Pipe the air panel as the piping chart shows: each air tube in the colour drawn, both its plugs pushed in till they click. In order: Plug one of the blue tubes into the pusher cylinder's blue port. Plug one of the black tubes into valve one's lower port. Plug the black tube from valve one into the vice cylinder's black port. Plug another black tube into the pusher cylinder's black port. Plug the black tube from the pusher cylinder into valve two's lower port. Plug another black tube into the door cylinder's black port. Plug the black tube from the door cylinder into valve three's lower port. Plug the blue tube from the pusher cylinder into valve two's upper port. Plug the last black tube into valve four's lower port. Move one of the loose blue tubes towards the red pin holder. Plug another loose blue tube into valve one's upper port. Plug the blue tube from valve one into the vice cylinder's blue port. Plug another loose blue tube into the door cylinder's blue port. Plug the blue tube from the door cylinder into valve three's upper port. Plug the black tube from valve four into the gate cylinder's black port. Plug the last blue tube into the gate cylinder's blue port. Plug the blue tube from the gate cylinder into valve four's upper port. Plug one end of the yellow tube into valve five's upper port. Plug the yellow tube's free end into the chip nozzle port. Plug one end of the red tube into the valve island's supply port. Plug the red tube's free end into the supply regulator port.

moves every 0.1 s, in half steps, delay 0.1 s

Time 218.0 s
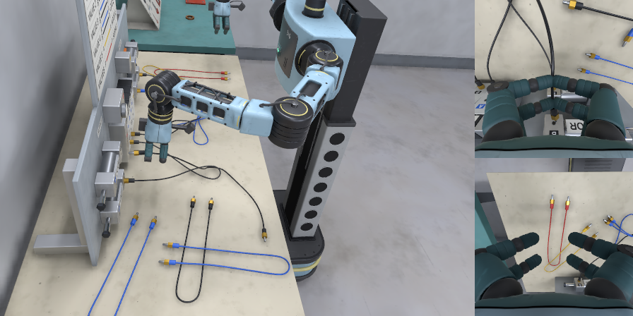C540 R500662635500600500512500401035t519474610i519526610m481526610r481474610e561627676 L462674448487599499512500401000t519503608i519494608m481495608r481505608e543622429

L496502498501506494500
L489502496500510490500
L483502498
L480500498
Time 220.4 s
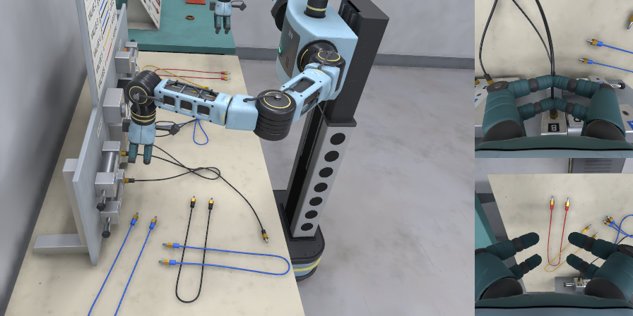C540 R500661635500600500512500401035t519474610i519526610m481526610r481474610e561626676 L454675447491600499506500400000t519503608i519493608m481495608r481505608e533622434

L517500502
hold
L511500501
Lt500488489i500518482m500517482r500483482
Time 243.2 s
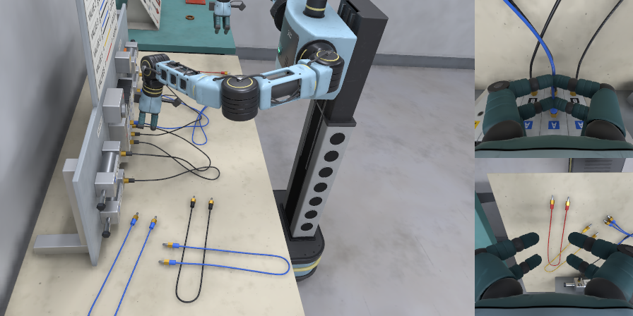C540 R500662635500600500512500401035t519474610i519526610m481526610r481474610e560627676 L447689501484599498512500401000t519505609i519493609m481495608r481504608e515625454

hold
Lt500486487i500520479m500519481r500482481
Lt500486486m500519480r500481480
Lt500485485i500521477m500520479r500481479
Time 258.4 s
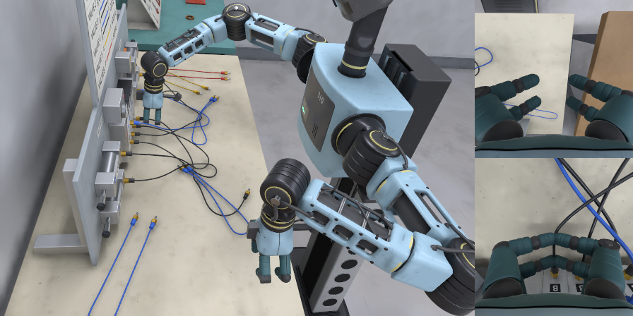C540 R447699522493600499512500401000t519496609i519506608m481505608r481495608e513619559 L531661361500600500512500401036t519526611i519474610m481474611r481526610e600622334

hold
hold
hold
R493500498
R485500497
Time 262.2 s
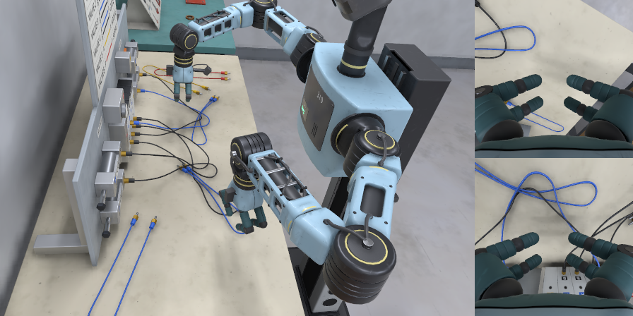C540 R478676535498600500512500401036t519474610i519526610m481526611r481474610e543617582 L522680406501600499552499415030t519523609i519477609m481477609r481523609e551621339

R636434542 L548580595501476502500
R622440538 L548588564503484500500
R607448532 L543586535
R580462523 L536570512
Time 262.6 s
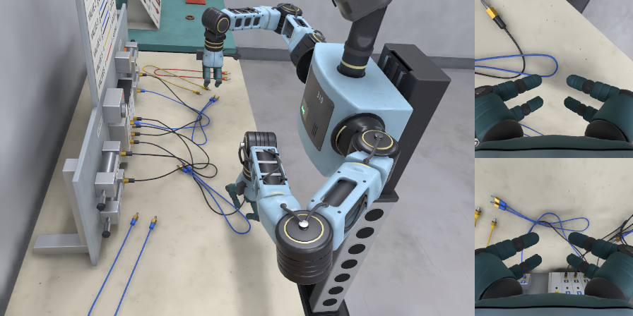C540 R497667542499600499512500401036t519474610i519526610m481526611r481474610e560624586 L528691421500600498563499422030t519523609i519477609m481477609r481523609e540627347

R555474515 L525548503
R529486507 L516524500
R512494503 L507510499501500502500
hold
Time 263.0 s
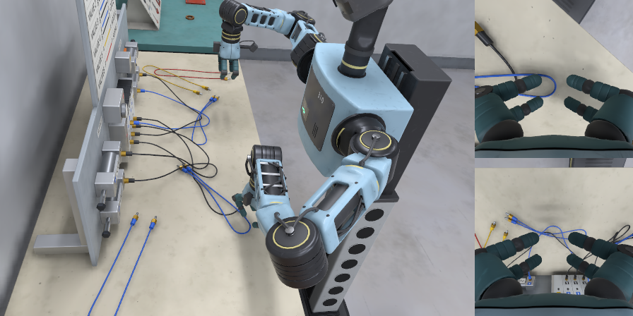C540 R509661545500600500512500401036t519474610i519526610m481526611r481474610e569628586 L533701423501600500564500423030t519523609i519477609m481477609r481523609e539633348

hold
hold
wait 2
R503498497 L500500497
R503498495
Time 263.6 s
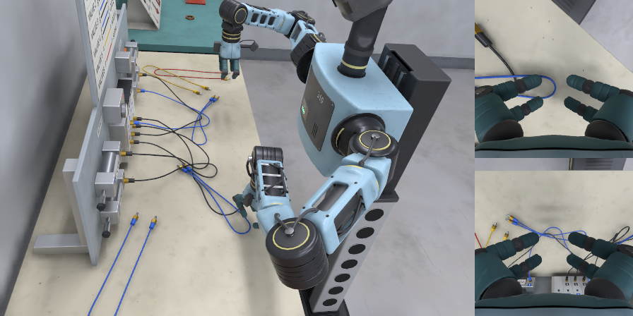C540 R509661545501600500512500401036t519474610i519526610m481526611r481474610e569628586 L533702423500600500564500423030t519523609i519477609m481477609r481523609e540633348

hold
hold
hold
hold
L503504497505500493500t500495500i500505500m500505500r500495500
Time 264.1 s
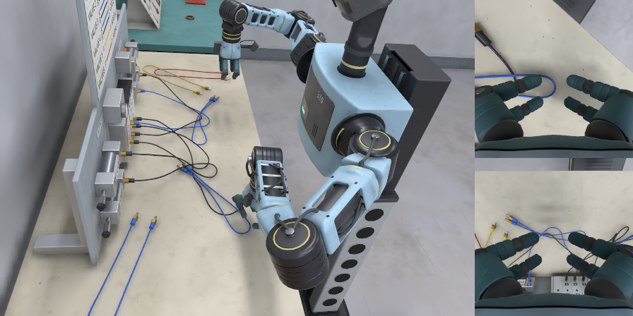C540 R509661545501600500512500401036t519474610i519526610m481526611r481474610e569628586 L533702422500600500564500423030t519523609i519477609m481477609r481523609e540633348

L503510495512500486500
L505520493515500483500t500495500i500505500m500505500r500495500
L505530493513500484500t500495500i500505500m500505500r500495500
L505536496508500491500t500495500i500505500m500505500r500495500
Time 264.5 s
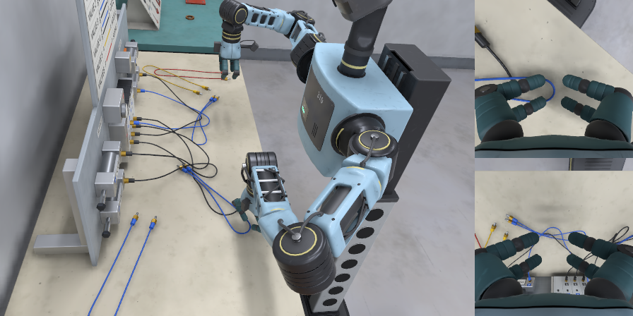C540 R509661545501600500512500401036t519474610i519526610m481526611r481474610e569628586 L533705422509599507564500423018t519517609i519483609m481483609r481517609e543634345

L502536499t500495500i500505500m500505500r500495500e501510502
L502530499502500499500t500495500i500505500m500505500r500495500e497506505
L502522499t500495500i500505500m500505500r500495500
Lt500495500i500505500m500505500r500495500
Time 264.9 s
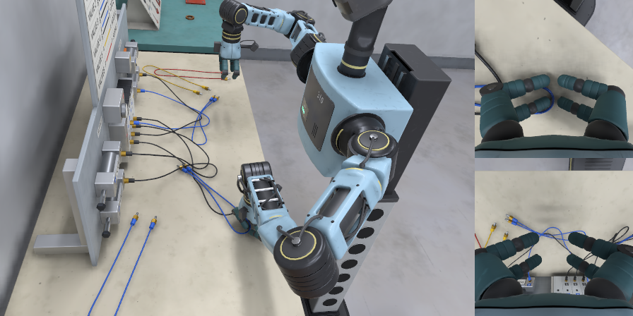C540 R509661545501600500512500401036t519474610i519526610m481526611r481474610e569628586 L533710422511599508564500423007t519511609i519488609m481488609r481512609e544635345

Lt500495500i500505500m500505500r500495500
Lt500495500i500505500m500504501r500496501
Li500504500m500504501r500496501
Lt500496497i500506496m500505497r500495497
Lt500491492i500514488m500513490r500487490
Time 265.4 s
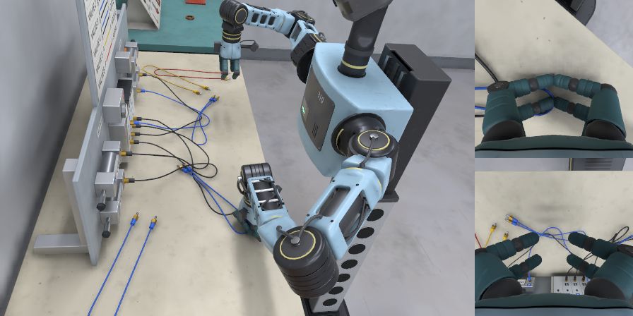C540 R509661545501600500512500401036t519474610i519526610m481526611r481474610e569628586 L533710422510599508564500423000t519506610i519493610m481493609r481506609e543635346

Lt500486486i500520479m500519481r500481481
Lt500486486i500521477m500520479r500480479
L499492498i500520479m500520480
L496480495t500487488i500520479r500481480
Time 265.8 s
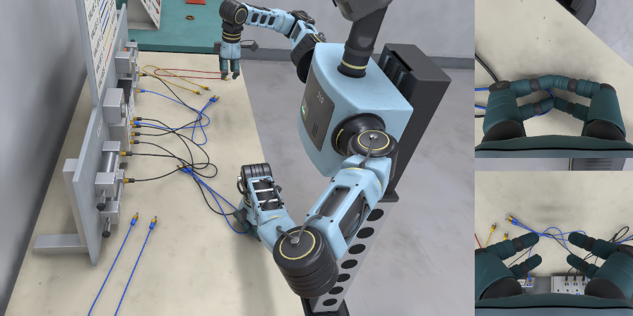C540 R509661545501600500512500401036t519474610i519526610m481526611r481474610e569628586 L533711422510599508564500423000t519504607i519495608m481494608r481505608e543635346

L488458482500502500500
L481438467500504500500
L472420448500506500500
L466412435500508500500
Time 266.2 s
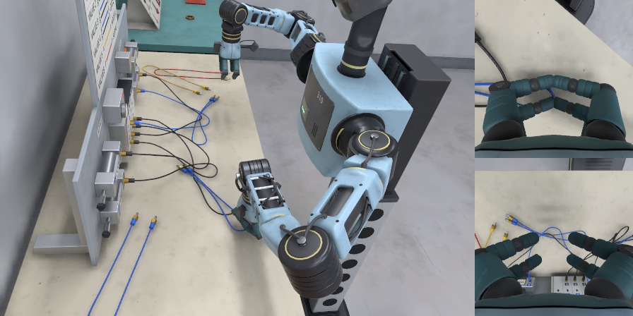C540 R509661545501600500512500401036t519474610i519526610m481526611r481474610e569628586 L531703419511599508563500422000t519504607i519495608m481495608r481505608e548630342

L467406427500510500500
L471404423500510500500
L480402421499510498500
L488404418499512498500
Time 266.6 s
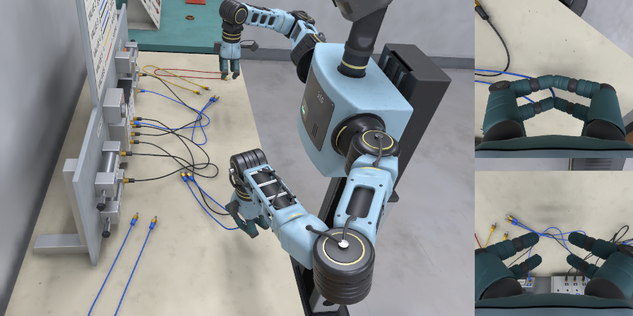C540 R509661545501600500512500401036t519474610i519526610m481526611r481474610e569628586 L525687406510599508559501419000t519504607i519495608m481495608r481505608e560623336

L496414408499512498500
L504434399499514498500
L515474393499514498500
L526516392499516498500
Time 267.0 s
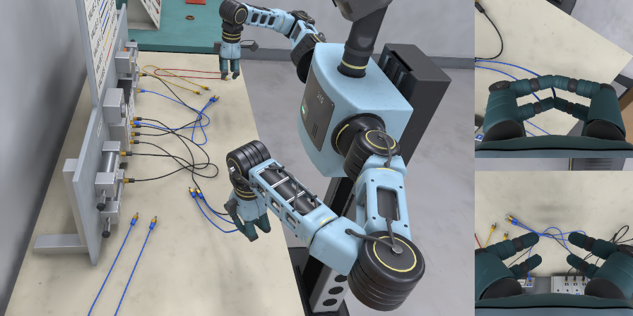C540 R509661545501600500512500401036t519474610i519526610m481526611r481474610e569628586 L524673390511599508553501415000t519504607i519495608m481495608r481505608e575620332

L536554402499514498500
L544578414499512498500
L551590426497512500500
Re500502500 L553594432497510500500e574506510
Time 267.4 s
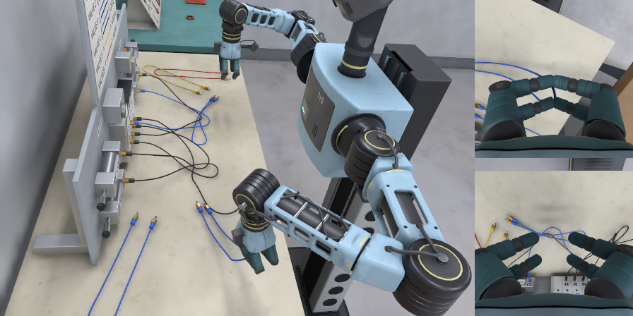C540 R509661544501600500512500401036t519474610i519526610m481526611r481474610e569628586 L529680376512599508546501411000t519504607i519495608m481495608r481505608e588621332

L557594434497510500500
L556592435497510500500
L552588440498510501500
L546578448498508501500
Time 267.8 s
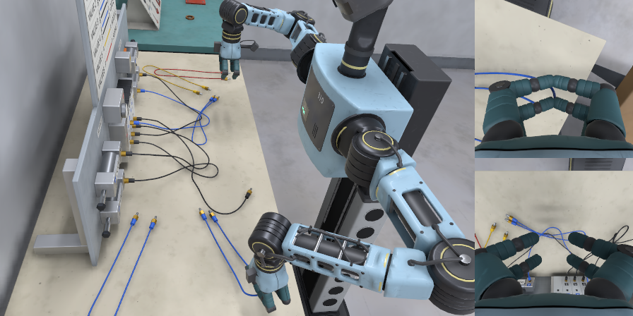C540 R509661544501600500512500401036t519474610i519526610m481526611r481474610e569628586 L539699363513599506540500408000t519504607i519495608m481495608r481505608e602621334

L531560465
L518542481
L507524492
hold
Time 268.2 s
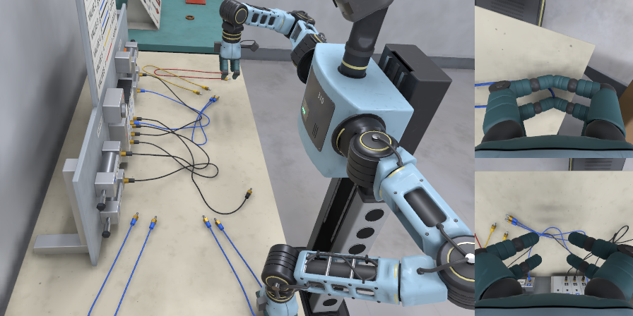C540 R509661544501600500512500401036t519474610i519526610m481526611r481474610e569628586 L544709357513599505537500407000t519504607i519495608m481495608r481505608e603621335

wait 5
L501498502
hold
hold
L500500500
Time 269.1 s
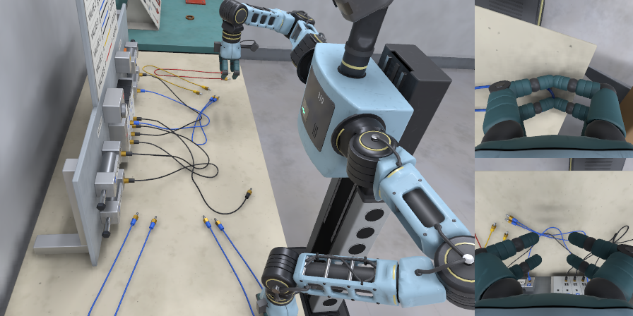C540 R509661544501600500512500401036t519474610i519526610m481526611r481474610e569628586 L544710357513599505538500407000t519504607i519495608m481495608r481505608e603621335

hold
hold
R500500490500506500500 Lt500490490i500517482m500517482r500483483
R497500477500512500500 Lt500502498i500504494m500504494r500496494
R491504453500526500500 Lt500516502i500486501m500486501r500514501
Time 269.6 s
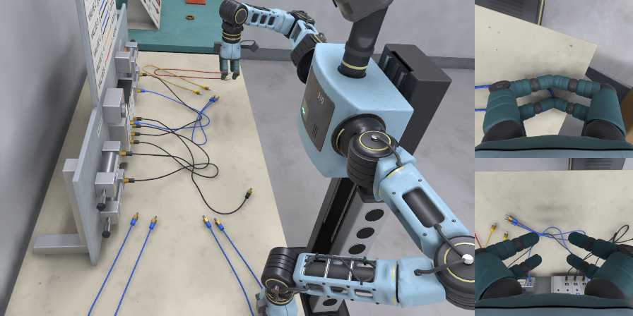C540 R509661543501600500509500400036t519474610i519526610m481526611r481474610e567627586 L544710357513599505538500407000t519505607i519495608m481494608r481506608e602621335

R486508429500538500500 L500498500t500520503i500479502m500480502r500520502
R484514403500552500500 L497490500500500503500t500517503i500481503m500480503r500520503
R481518384500562500500 L492476499498502504500m500489502r500512502
R481522371498568501500e380440468 L483450498496502511500r500505501e526504507
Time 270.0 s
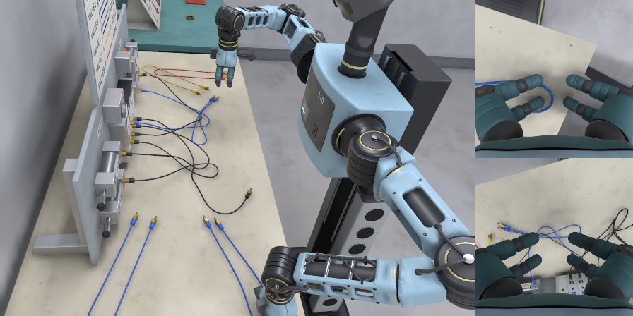C540 R506663531501600501487501401036t519474610i519526610m481526611r481474610e559623586 L544709357512599505538500407031t519524610i519477610m481477610r481523610e603621335

R480522367498570501500e373434453 L473426501496502514500
R481522364497572503500e372432436 L457404514495504517500m500499500
R479520365497572503500 L444392529494508515500
R479520365497572503500 L432388549496514511500
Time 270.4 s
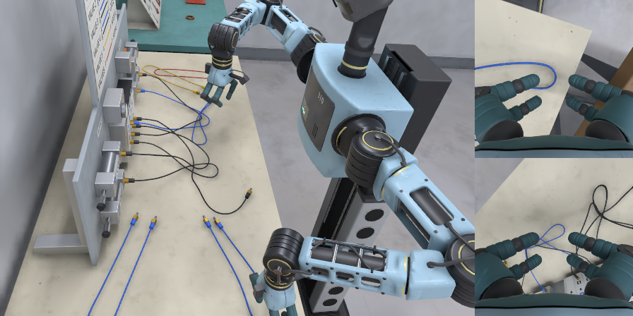C540 R502667505501600502443502418036t519474610i519526610m481526611r481474610e531608574 L537693358503600501535500406035t519526610i519475610m481474611r481526610e606621336

R479522365497572503500 L429390568498520507500
R479522365497572503500e402466384 L435392583500524503500
R481522364497572503500 L450394591501526502500
R481520364497572503500 L468404587500524500500
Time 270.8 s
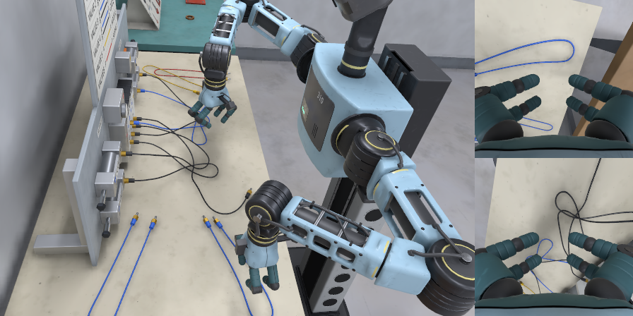C540 R499671485501600502417502445036t519474610i519526610m481526611r481474610e516603560 L526677368500600499525499403035t519526610i519474610m481474611r481526610e596621333

R481520364495572504500 L481416579502520499500
R479520365495572504500e452498369 L492438560502516499500
R480520370495570504500e464502372 L497458541
R483518380497562503500e476506384 L500478523503506500500
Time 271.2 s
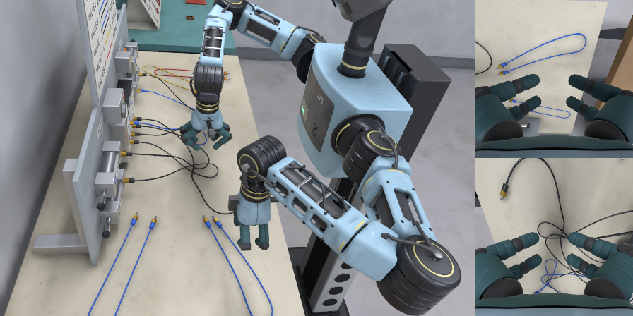C540 R494675458501600502401501490036t519474610i519526610m481526611r481474610e503601531 L522663381500600499513499401035t519526610i519474610m481474611r481526610e579619332

R486516396497554503500e485510402
R490512423497540503500
R492508452497528503500
R497502477
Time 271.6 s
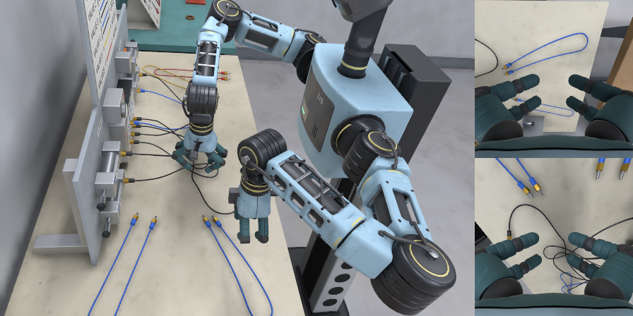C540 R492678443501600501401501517036t519474610i519526610m481526611r481474610e501603516 L522662382500600500512500401035t519526610i519474610m481474611r481526610e578618332

hold
R502498499498502501500 L503498503
hold
hold
hold
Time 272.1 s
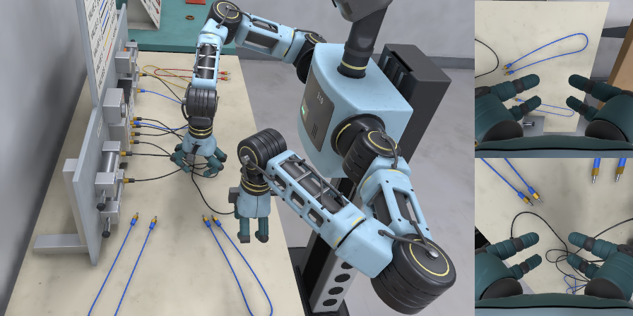C540 R492677442500600501402500520036t519474610i519526610m481526611r481474610e501603515 L522662382500600500512500401035t519526610i519474610m481474611r481526610e578618332

hold
R499500506 L501498504
hold
R499500506
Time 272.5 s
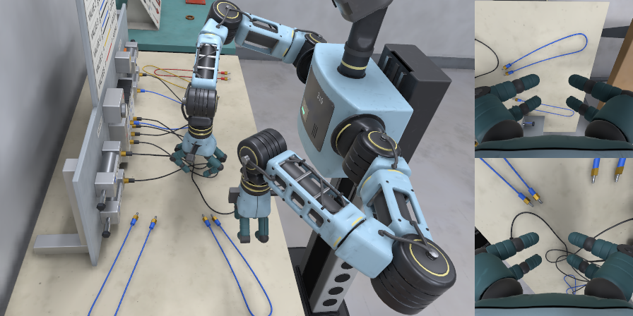C540 R492678442500600500402500520036t519474610i519526610m481526611r481474610e501603516 L522662383500600500512500401035t519526610i519474610m481474611r481526610e578618332

L503498503
hold
hold
hold
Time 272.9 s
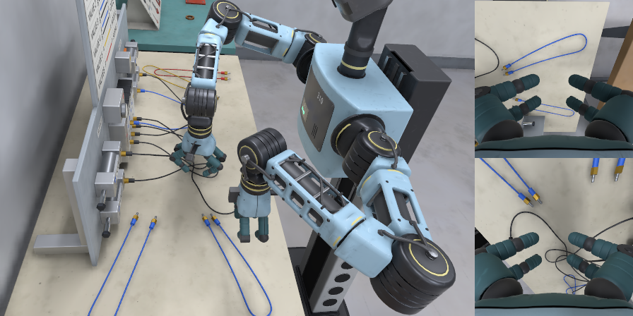C540 R492678442500600500402500520036t519474610i519526610m481526611r481474610e501603516 L522662383500600500512500401035t519526610i519474610m481474611r481526610e578618332

hold
hold
B500502500
B500510500
